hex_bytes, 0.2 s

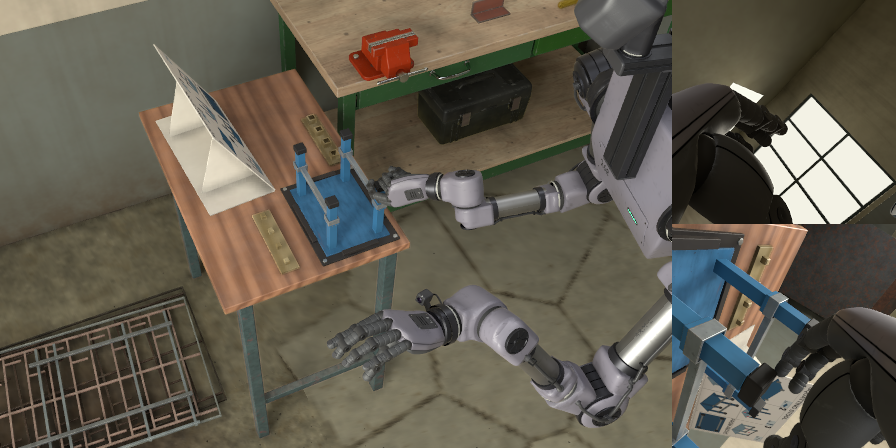R 127 1363 1298, -50 22 84, -80 26 -54, 46, tips 8 21 123, 24 84 125, 5 78 126, -11 40 60, -27 37 54. L 35 1039 605, -76 43 -50, 43 90 12, 96, tips 15 12 123, 26 -105 124, 5 -106 125, -16 -106 122, -40 -102 103. Base. Camera 1569, 1 76 65, 100 -1 0

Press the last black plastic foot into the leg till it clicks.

78E7E47E17F392884986F800800800800800800800800800800800800800800800800800800800800800000800800800800800800800800800800800800800800800800800800
